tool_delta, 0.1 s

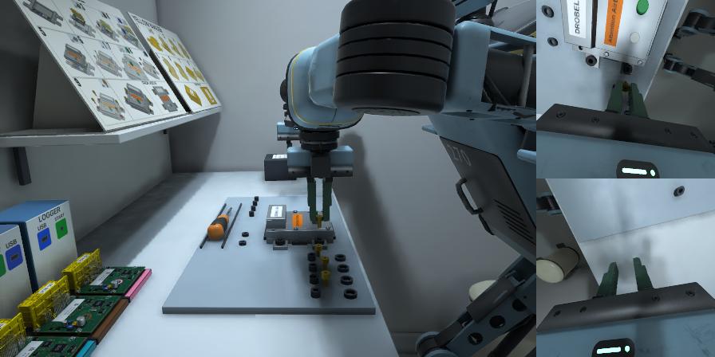R 76 215 1069, -1 100 0, -100 -1 6, 28. L 85 224 656, 0 100 -1, 100 0 -6, 12. Base. Camera 308, -1 23 97, 100 4 0

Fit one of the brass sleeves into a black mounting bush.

R500500500 L514501515500501500488 B500500500
